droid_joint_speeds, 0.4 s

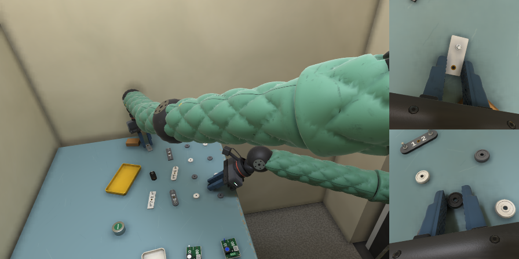R joints 19 -5 -61 84 29 -45 161, 548 442 16, 21 78 -58, 97 -26 0, 21. L joints 56 36 -50 27 63 -92 3, 857 665 16, -30 -9 -95, -29 96 0, 21. Torso joints 859. Camera -134 554 778, 80 -9 -59, -18 -98 -9

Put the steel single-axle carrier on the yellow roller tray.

[0.00, -0.01, 0.03, 0.09, -0.02, -0.11, 0.03, 1.00, -0.15, 0.24, 0.12, 0.59, 0.08, -0.21, 0.43, 1.00, 0.000]
